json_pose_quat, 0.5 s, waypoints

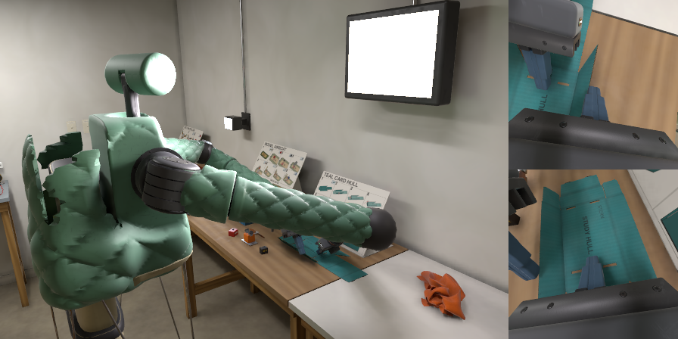R 793 35 17, 0 68 -73, 100 2 1, 0. L 699 39 44, 0 -50 -87, -100 -2 0, 0. Base. Camera -207 -1162 832, 48 83 -27, 86 -51 -4
{"right": {"position": [0.793, 0.035, 0.017], "rotation": [0.257, -0.652, -0.665, -0.258], "gripper": 0.000}, "left": {"position": [0.699, 0.039, 0.044], "rotation": [0.183, 0.690, -0.676, 0.183], "gripper": 0.000}, "base": [0.000, 0.000, 0.000]}

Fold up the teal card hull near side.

{"right": {"position": [0.791, 0.035, 0.011], "rotation": [0.256, -0.654, -0.665, -0.253]}, "left": {"position": [0.739, 0.039, 0.043], "rotation": [0.181, 0.690, -0.676, 0.185]}}
